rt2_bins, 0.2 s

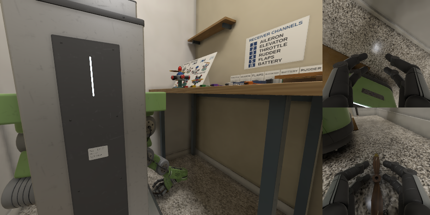R 255 -334 29, 29 83 -47, 95 -32 0, 30, tips 18 -23 146, 18 23 147, -18 23 147, -18 -23 147. L 443 107 263, 0 1 -100, 49 -87 -1, 40, tips 19 28 147, 18 -28 147, -18 -28 147, -18 28 147. Base. Camera -514 -45 811, 89 -42 -15, -43 -90 -3

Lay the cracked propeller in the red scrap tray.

0 128 128 128 128 128 128 210 128 132 128 128 124 128 128 124 128 128 132 128 128 128 128 128 128 128 175 128 128 128 128 128 128 128 128 128 128 128 128 128 128 128
